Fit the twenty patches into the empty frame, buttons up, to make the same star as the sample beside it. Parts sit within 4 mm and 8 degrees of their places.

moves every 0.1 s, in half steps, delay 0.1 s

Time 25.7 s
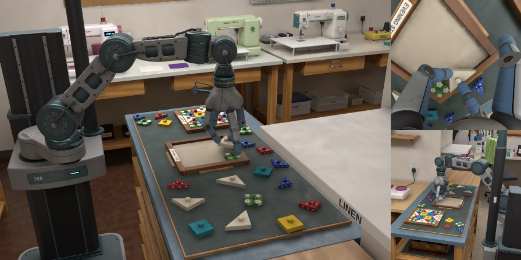C523 R518624524500600500596500527021t500478658i607500650m500519658r393500650e446558525

R500512500
R501510498
R503510500
R504508501
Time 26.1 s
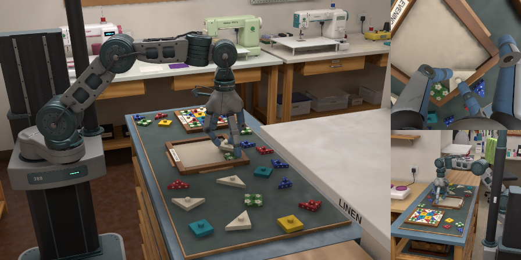C523 R518626524500600500596500527021t500478658i607500650m500519658r393500650e446558525

R506506499
R506502499
R503502500
Rt500505498i502500499m500494497r498500499
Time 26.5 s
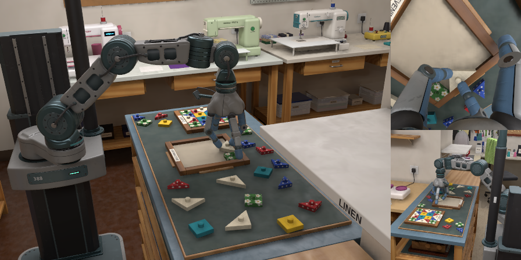C523 R519627524500600500596500527021t500478658i607500650m500518658r393500650e447559525

R500502500t500503498i508500495m500499498r492500495
Rt500500499i514500490m500503499r488500492
Ri515500489m500505500r488500491
Ri510500492r489500491
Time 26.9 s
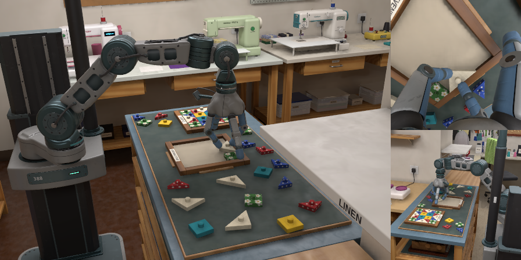C523 R519628524500600500596500527023t500478658i617500644m500519657r384500645e447559525

hold
hold
R500492500r499500499
R500482503
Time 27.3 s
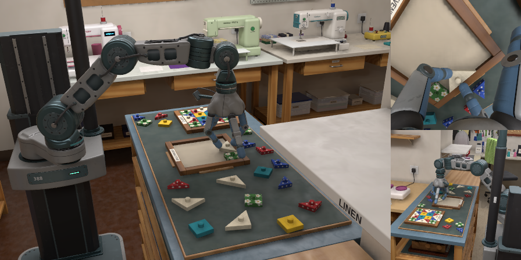C523 R519628524500600500596500527026t500477657i624500638m500523657r376500638e447559525

R506474515
R516470532500502500500t500497500m500502500
R530472557500506500500
R540476577500508500500t500498500e543530547
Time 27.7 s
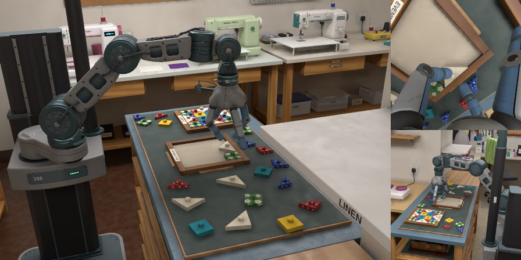C523 R521623527500600500596500526027t500477657i624500638m500523657r376500638e449559527

R545486591500508500500e552544554
R547496592500508500500e556546562
R546506589500508500500
R542512581500508500500
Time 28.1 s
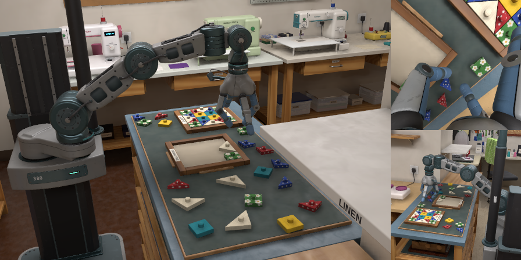C523 R531620546500600500598500520031t500475657i624500638m500525658r376500638e459567538

R530512560500506500500
R519508539498504499500
R509504519
hold
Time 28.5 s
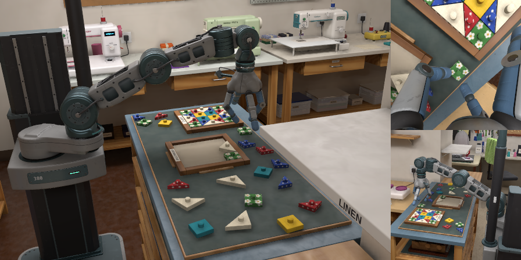C523 R537622557499600500599501516031t500475657i624500638m500525658r376500638e467574550

hold
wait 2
R501510498
R503520500
R501526498
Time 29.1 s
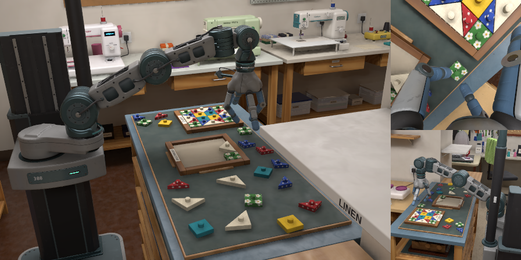C523 R537622558500600499599500516031t500475657i624500638m500525658r376500638e468575550

R501524498
R498520499
R500516500
R500510500e497504498
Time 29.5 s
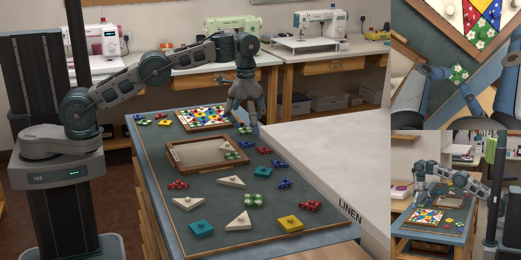C523 R537627558500600499599500516031t500475657i624500638m500525658r376500638e467575548

R500506500t500505500m500495500e497506498
R500504500e497504498
Rt500505500m500495500e498502499
R500504500t500505500m500495500
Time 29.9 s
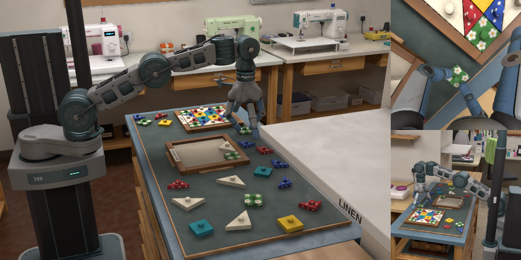C523 R538629558500600500599500516024t500479657i624500638m500522658r376500638e467577548

Rt500500499m500495500
Rt500502499m500497499
R500506500t500505497i497500503m500493496r504500504
Ri494500505r507500506
Ri493500506m500494497
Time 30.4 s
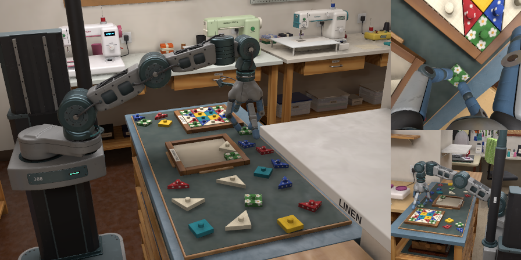C523 R538629558500600500599500516021t500479658i623500639m500519658r377500639e467577548

Rt500505498i494500505r507500505
R500500500i493500505r507500505
R500492500r507500505
R494478495i495500503r506500504e490474503
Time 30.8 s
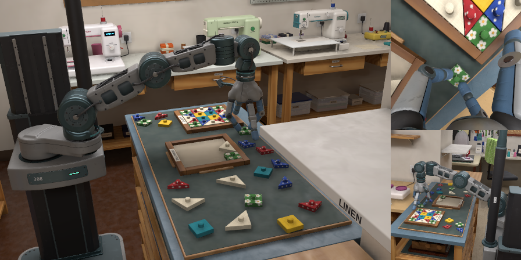C523 R538629558500600500599500516021t500479657i616500645m500520657r385500646e467577548

R482466487500498500500i495500503r505500504e482462491
R467458473500496500500i495500503r504500502e466452475
R454458458502494501500e448434469
R441466449500492500500e436424462
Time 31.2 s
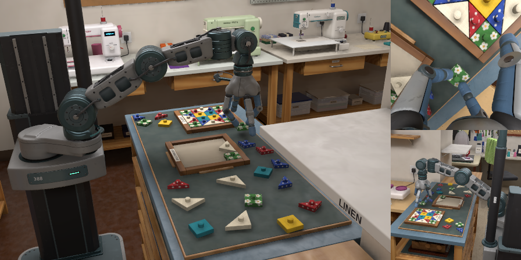C523 R534623556500600499598500517021t500480657i609500649m500520658r392500650e464570546

R432478447500492500500e427430458
R434492444500492500500e432446454
R439504448500492500500
R450510460499492502500
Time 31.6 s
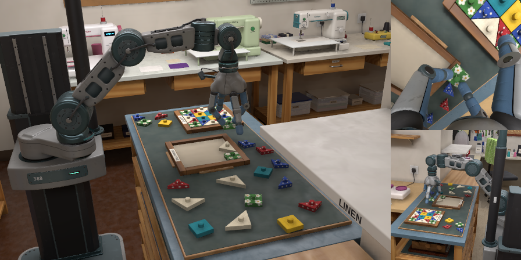C523 R522619544501600500597499523021t500480657i607500650m500520658r393500651e449556537

R463508470
R479504482500498503500
hold
hold
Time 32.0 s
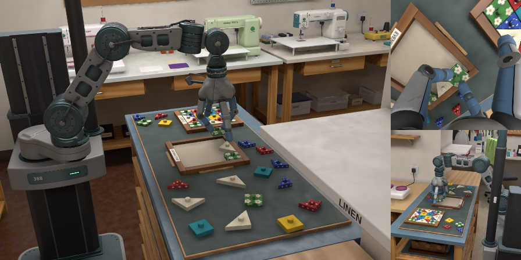C523 R514620538500600500596500526021t500480657i607500650m500520658r393500650e442551532

R500502503500500500500
hold
hold
hold
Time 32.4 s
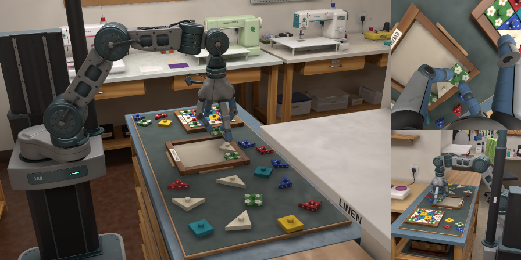C523 R513620538500600500596500527021t500480657i607500650m500520658r393500650e442551532

R498504499
R500508497
R500512497
R498512499
R498510499
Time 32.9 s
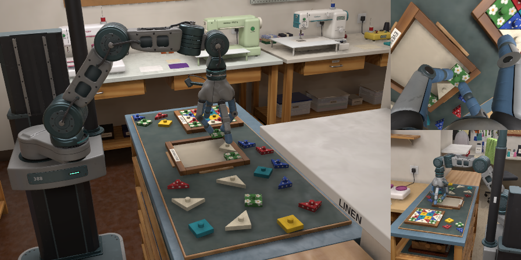C523 R513622537500600500596500527021t500480657i607500650m500520658r393500650e442551532

R498510499
R498512499
R500512500
R500510500
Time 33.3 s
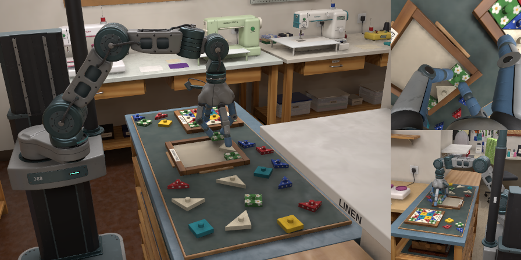C523 R513624537500600500596500527021t500480657i607500650m500520658r393500650e442552531

R503510502
R505508504
R508506506
R507504508
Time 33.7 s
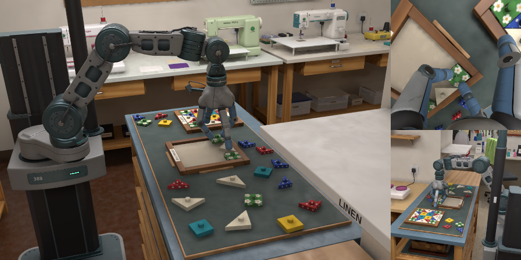C523 R514627538500600500596500527021t500480657i607500650m500520658r393500650e442552532

R507504508
R504504505
Rr499500500
Rt500502499i505500497m500497498r494500497
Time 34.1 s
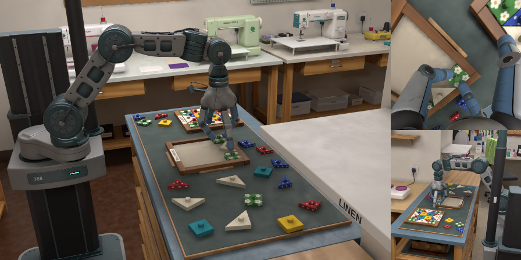C523 R515627539500600500596500526021t500480657i607500650m500520658r393500650e444553532

Rt500499500i511500492m500501500r487500491
Rt500498500i513500490m500503500r485500488
R500500500t500498500i511500492m500504500
Rm500503500
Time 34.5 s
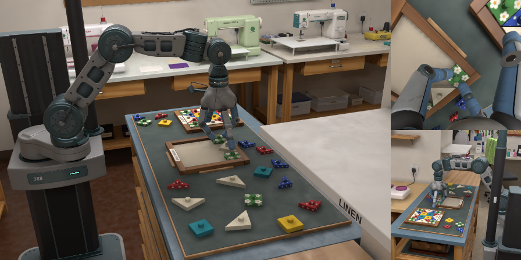C523 R515628539500600500596500527022t500479657i614500646m500520657r385500645e444553533

Ri504500496m500501500
Rr499500500
hold
hold
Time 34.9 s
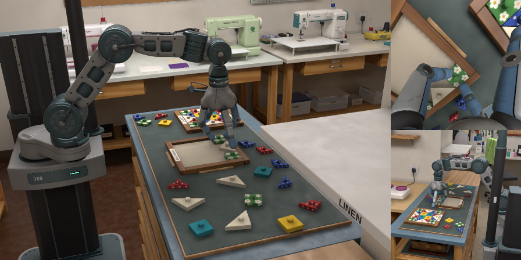C523 R515628539500600500596500527027t500477657i623500639m500523657r376500638e444553533

hold
R500492500
R499482502
R490474513500502500500
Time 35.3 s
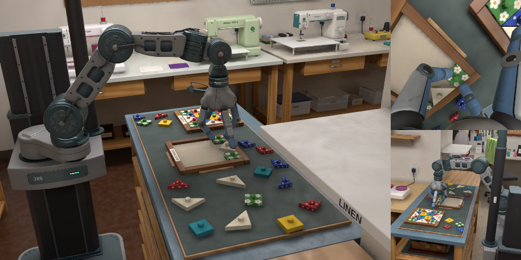C523 R515628539500600500596500527027t500477657i624500638m500523657r376500638e444553533

R478470526500506500500t500498500m500502500
R462472549500510500500
R448474566500514500500
R440482578500514500500
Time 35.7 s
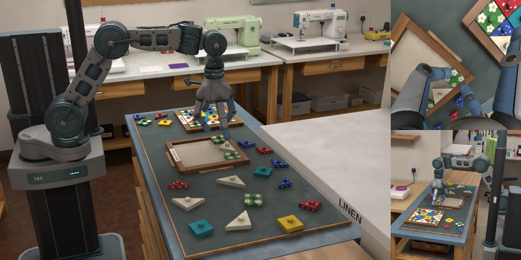C523 R512622543500600500597500524029t500476657i624500638m500524657r376500638e440550534

R435488581500516500500
R435494581500516500500
R437498582500516503500
R438500581500516503500
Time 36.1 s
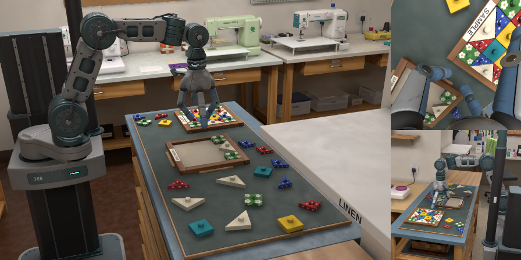C523 R498619561501600500599499511031t500475657i624500638m500525657r376500638e429544539

R438500581502516501500
R435498581502514501500
R435500581502514501500
R438504581500516500500
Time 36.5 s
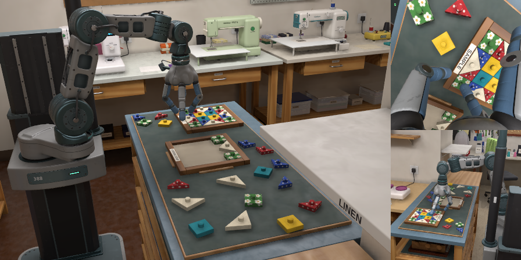C523 R485619578500600500600500500031t500475657i624500638m500525657r376500638e423541543

R438506581500516500500
R441508576502514501500
R447512568502514501500
R459512552502510501500
